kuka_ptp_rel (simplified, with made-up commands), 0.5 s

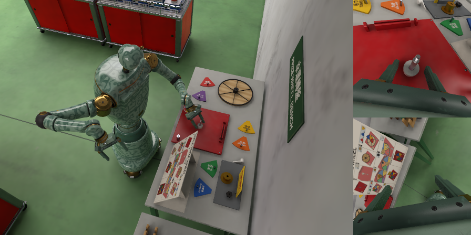R joints 82 125 -52 143 124 -76 -91, 322 -421 282, 54 2 -84, -57 -73 -38, 110. L joints 34 32 -39 114 40 -81 -125, 565 156 44, 71 -20 -68, -27 -96 0, 64. Torso joints 275. Base. Camera 912 -800 1501, -29 51 -81, 86 52 2

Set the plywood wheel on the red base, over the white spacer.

R: PTP_REL {A1 -0.04, A2 -0.06, A3 -0.04, A4 0.01, A5 -0.09, A6 0.02, A7 0.05}
L: PTP_REL {A1 -4.78, A2 14.54, A3 10.01, A4 10.55, A5 13.98, A6 -3.46, A7 1.59}
